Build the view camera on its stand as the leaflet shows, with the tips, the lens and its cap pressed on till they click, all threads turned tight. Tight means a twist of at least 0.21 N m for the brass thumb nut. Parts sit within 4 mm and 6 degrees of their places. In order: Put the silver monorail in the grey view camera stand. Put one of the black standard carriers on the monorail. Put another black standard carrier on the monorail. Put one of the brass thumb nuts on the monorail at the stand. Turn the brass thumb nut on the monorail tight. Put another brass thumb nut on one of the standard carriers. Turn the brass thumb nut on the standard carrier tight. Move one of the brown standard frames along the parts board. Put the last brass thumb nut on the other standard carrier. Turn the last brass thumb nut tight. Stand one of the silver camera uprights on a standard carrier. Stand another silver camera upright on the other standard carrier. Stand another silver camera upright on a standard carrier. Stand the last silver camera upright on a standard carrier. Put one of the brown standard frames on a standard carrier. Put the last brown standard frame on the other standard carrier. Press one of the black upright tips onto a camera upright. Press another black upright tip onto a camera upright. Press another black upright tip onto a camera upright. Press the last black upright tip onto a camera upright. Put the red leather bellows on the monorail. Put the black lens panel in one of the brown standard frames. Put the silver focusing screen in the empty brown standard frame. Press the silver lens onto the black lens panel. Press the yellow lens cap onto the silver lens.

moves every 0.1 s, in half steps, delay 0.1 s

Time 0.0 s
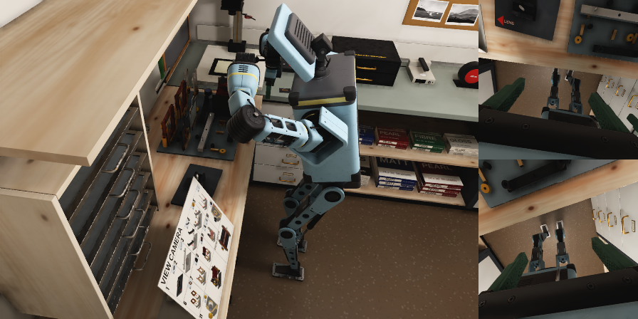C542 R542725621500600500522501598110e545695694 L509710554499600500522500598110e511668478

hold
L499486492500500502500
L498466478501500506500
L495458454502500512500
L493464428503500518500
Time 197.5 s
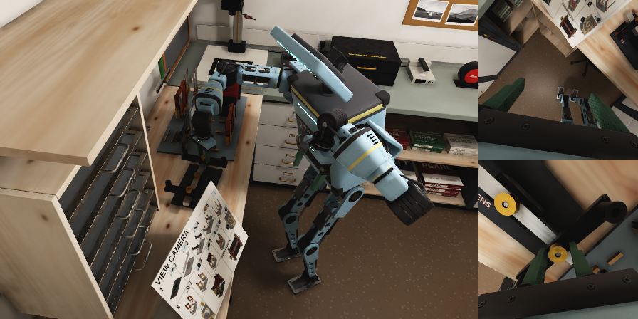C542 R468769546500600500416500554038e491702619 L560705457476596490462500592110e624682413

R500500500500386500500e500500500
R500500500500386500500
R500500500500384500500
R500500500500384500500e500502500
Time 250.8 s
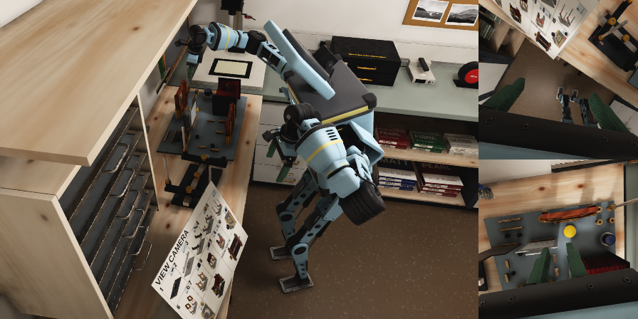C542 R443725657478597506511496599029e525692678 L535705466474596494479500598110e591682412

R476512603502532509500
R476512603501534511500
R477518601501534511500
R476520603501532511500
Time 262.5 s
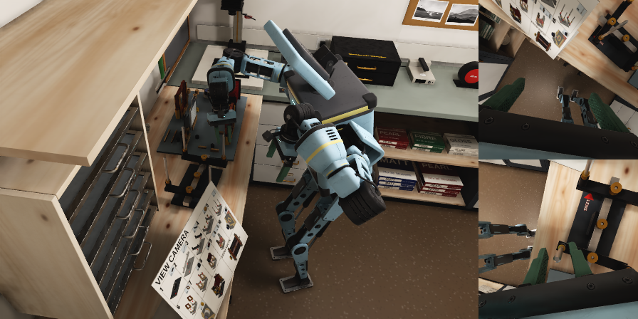C542 R490734539511592463404500471037e496693635 L535705466474596494479500598110e591682412

R501418521504504499500e511454507
R504440557513512499500e519454532
R505466586517516498500e524470553
R506488600519518499500e527488566
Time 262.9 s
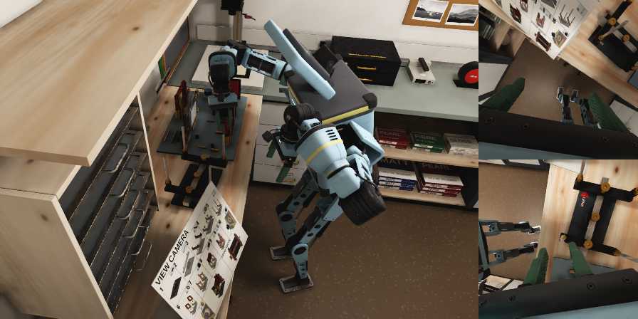C542 R491720550509595470402502478037e500685641 L535705466474596494479500598110e591682412

R506500607518518500500e532494572
R507508605516516500500e535500573
R507512603515514500500e538506571
R506514600514514501500
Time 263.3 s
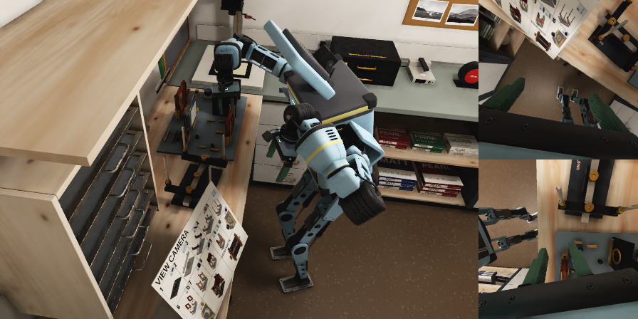C542 R493721573505598480400504491037e508685657 L535705466474596494479500598110e591682412

R505522602516516502500
R506524600516516502500
R507534597516516502500
R505542594516516502500
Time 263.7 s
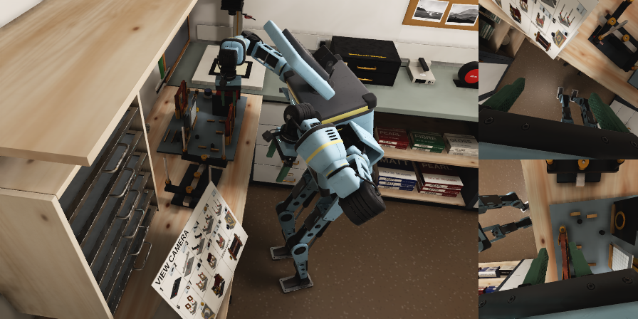C542 R494727595502600491400502504037e517690671 L535705466474596494479500598110e591682412

R506548584514514503500e548524549
R505552569512512503500e543522542
R502552548508508502500e532520529
R501550527
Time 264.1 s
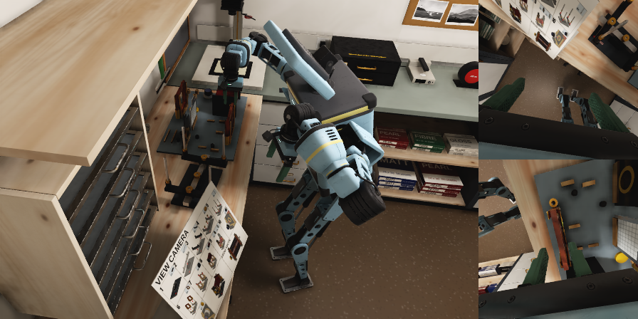C542 R495739611500600499401500513037e527695680 L535705466474596494479500598110e591682412

R501536513
R499520504
hold
hold
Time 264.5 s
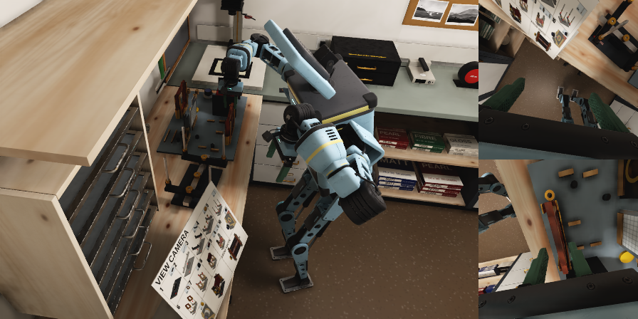C542 R495744612500600500401500513037e528697681 L535705466474596494479500598110e591682412

hold
R500522500
R499544498
R499548498
R500536498
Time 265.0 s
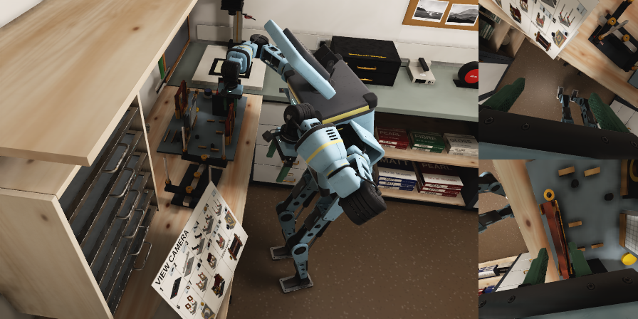C542 R495750612500600500401500513037e528699681 L535705466474596494479500598110e591682412

R502520500
R500506500
hold
hold
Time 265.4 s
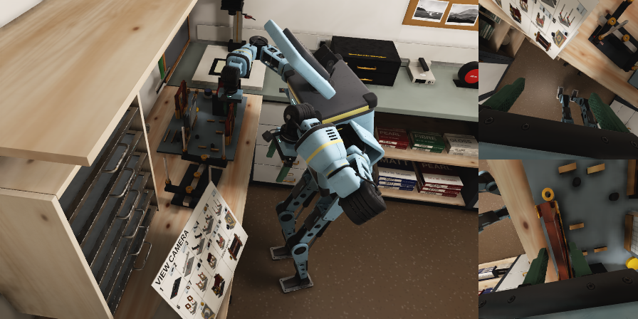C542 R495753612500600500401500513037e528700682 L535705466474596494479500598110e591682412

R500500500500500500464
hold
hold
hold
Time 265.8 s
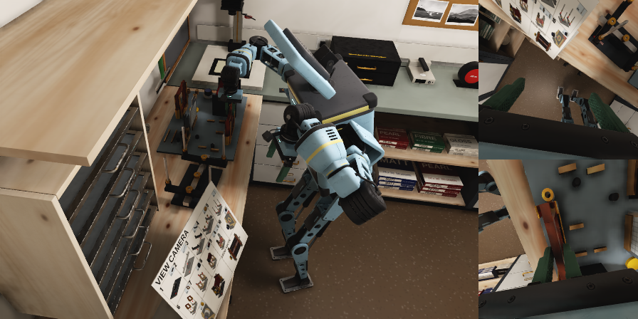C542 R495753612500600500401500513012e528700682 L535705466474596494479500598110e591682412

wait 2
R500498500
R500482500
R500464500500502500500
R499448498500506500500
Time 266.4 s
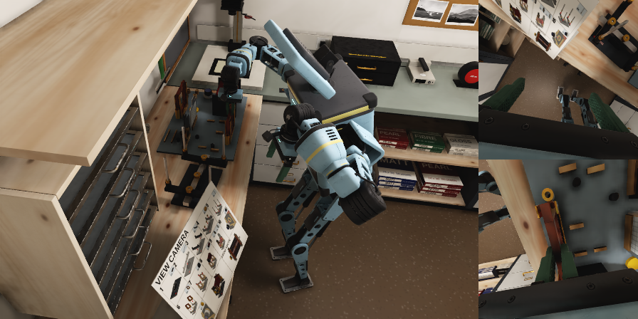C542 R495752612500600500401500513012e528700682 L535705466474596494479500598110e591682412

R496434493500514500500
R489422485500532500500
R484414475500550500500e474458473
R480414464500558500500e468448463
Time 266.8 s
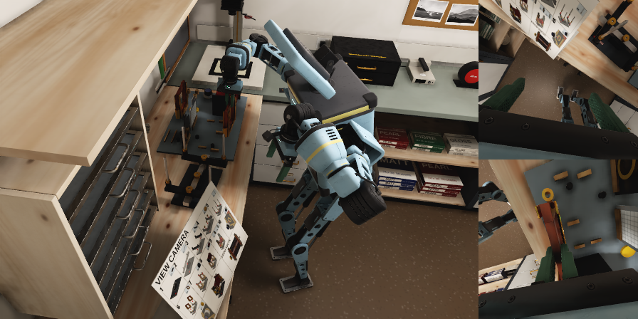C542 R494738610500600500404500527012e526695679 L535705466474596494479500598110e591682412

R476414457500562500500
R471418450500560502500
R468422445500556502500
R465428442500552500500
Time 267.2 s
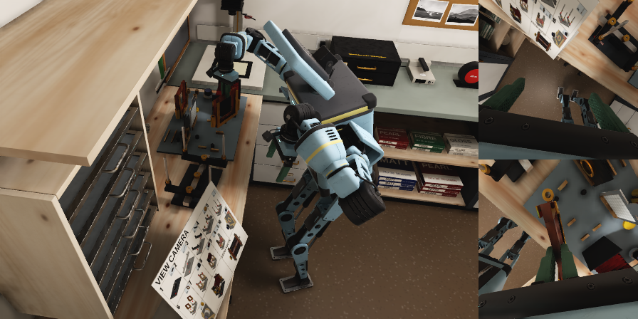C542 R488717600500600499428500570012e516682667 L535705466474596494479500598110e590682412

R462430439500550500500
R460434436500548500500
R461436433500546502500e480448425
R461438433500544502500e491434419
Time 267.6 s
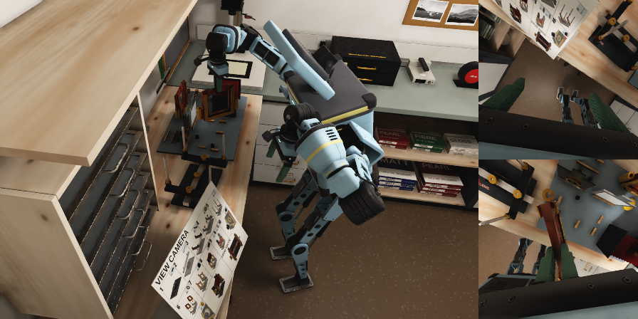C542 R480702586501600499459501591012e509671650 L535705466474596494479500598110e590682412

R459438432500542502500e496438417
R459442432500538500500e494452410
R461448433500534500500
R464454439500530502500
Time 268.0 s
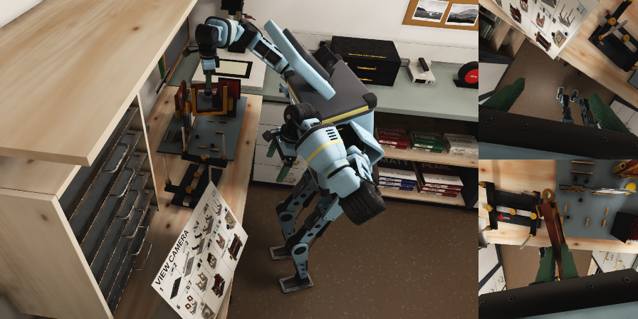C542 R471689571501600499489501599012e508660631 L535705466474596494479500598110e591682412

R470464453500524502500
R484480475500514502500
hold
hold
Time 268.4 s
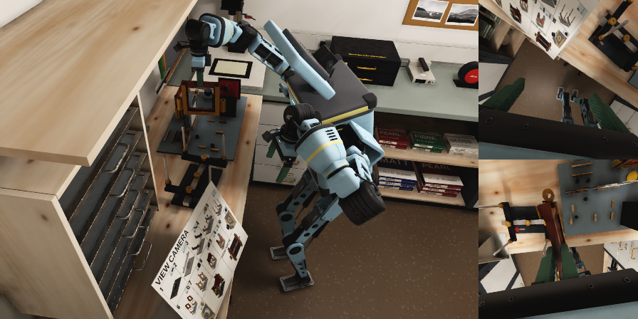C542 R466683562500600499504501600012e508658621 L535705466474596494479500598110e591682412

hold
hold
B502504504
B506512511
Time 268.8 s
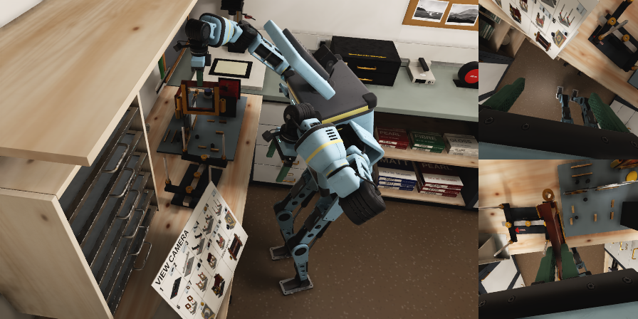C542 R466683563500600499503501600012e507658620 L535705466474596494479500598110e591682411

B510519519
B513526525
B514530529
R501498496 B515532531
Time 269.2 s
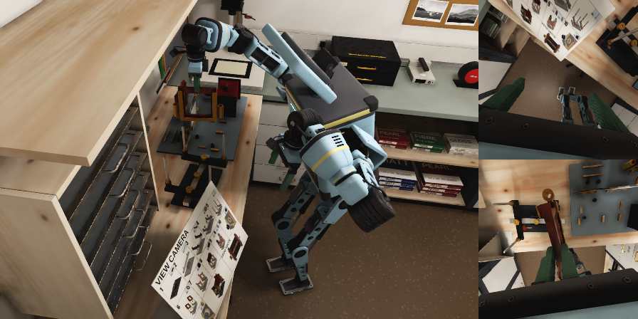C542 R463683545500600499497501600012e500658602 L538705452475596492473500596110e599682399

B515531531
B514528528
B511523523
B508517516
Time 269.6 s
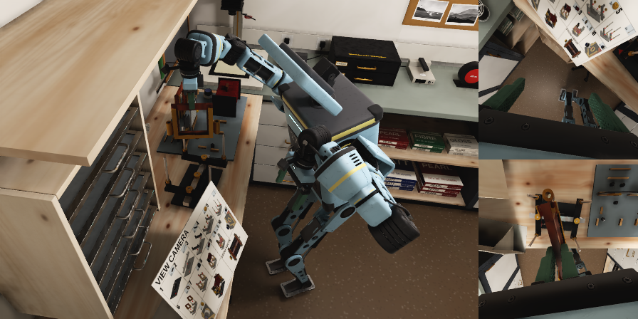C542 R462683517500600499488501599012e494658580 L545705433475596491464500593110e609682387

B504509509
hold
hold
hold
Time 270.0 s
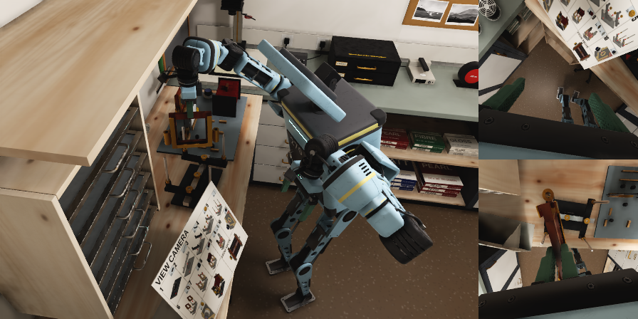C542 R462683511500600499486501599012e493658576 L547705428476596490462500593110e611682384

hold
hold
hold
hold
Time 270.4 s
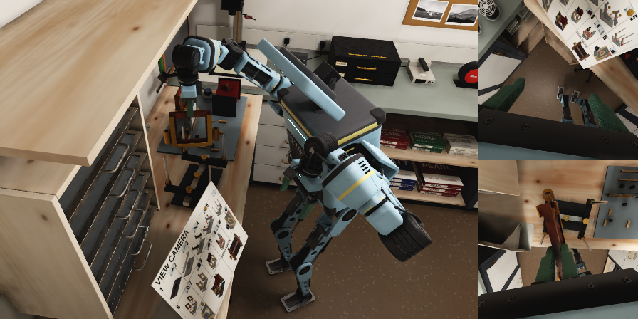C542 R462683511500600499486501599012e493658576 L547705428476596490462500593110e611682384

hold
R492506474500512500500
R483514449500524500500
R482522442500532500500
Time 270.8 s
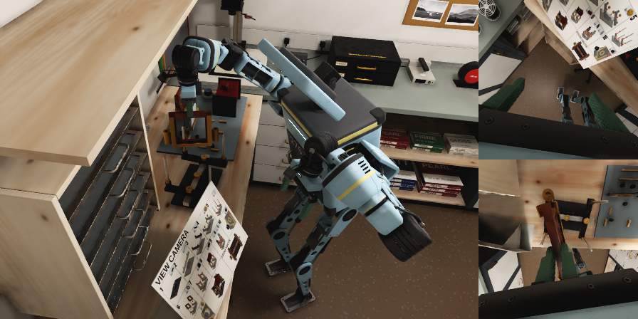C542 R461684508501600499492501600012e493659570 L547705429476596490462500593110e611682384

R484522451500534500500
R491526467500532500500
R493526481500530500500
R497516492500518500500
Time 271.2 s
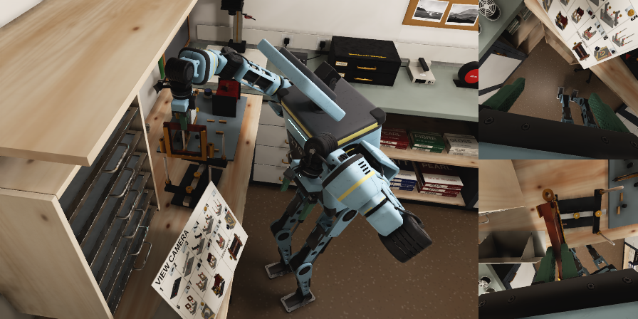C542 R458690498501600499517501599012e493661562 L547705428476596490462500593110e611682384

R499504497500506500500
hold
hold
R500514500
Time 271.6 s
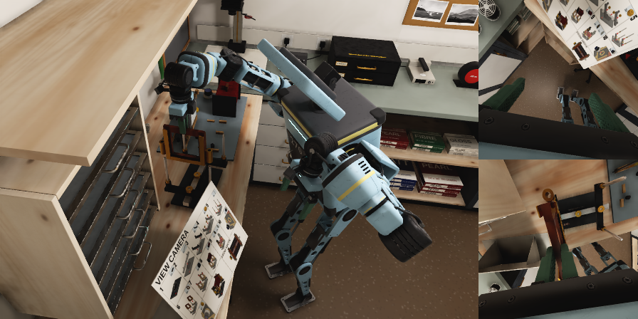C542 R458691498501600499522501597012e493662562 L547705428476596490462500593110e611682384

R500528500
R500532500e492508512
R500526500e496502509
R500524500
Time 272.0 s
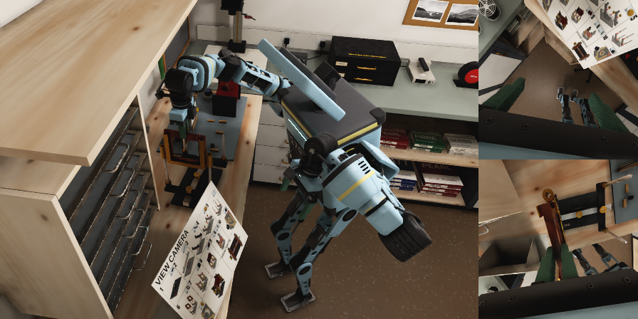C542 R457698497501600499522501597012e491663564 L547705428476596490462500593110e611682384

R502522501
R500514500
hold
hold
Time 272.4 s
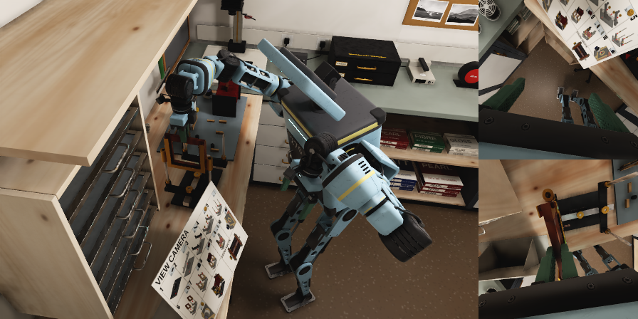C542 R457701497501600499522501597012e490665565 L547705428476596490462500593110e611682384

hold
hold
hold
hold
R502512501
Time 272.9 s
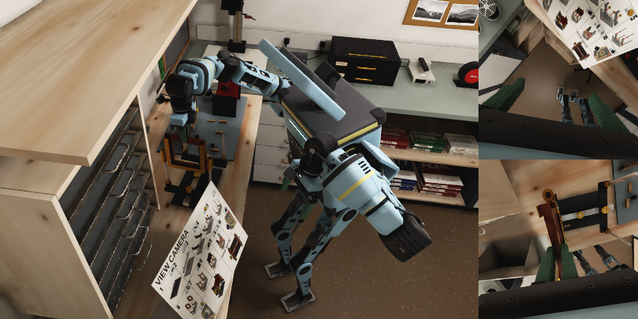C542 R457701497501600499522501598012e490665565 L547705428476596490462500593110e611682384

R502528501
R499542502
R500548500
R502552501
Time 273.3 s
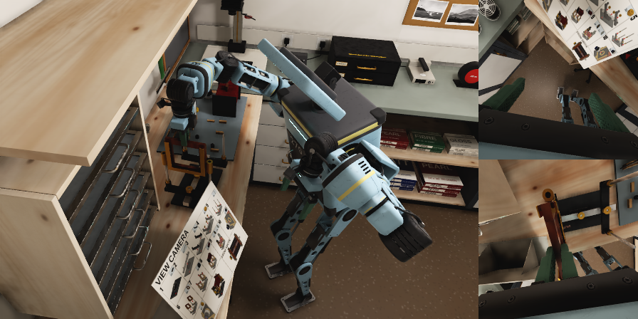C542 R457708497501600499522501597012e488668567 L547705428476596490462500593110e611682384

R502552501e491516511
R502554501e491516509
R500552500
R499548502
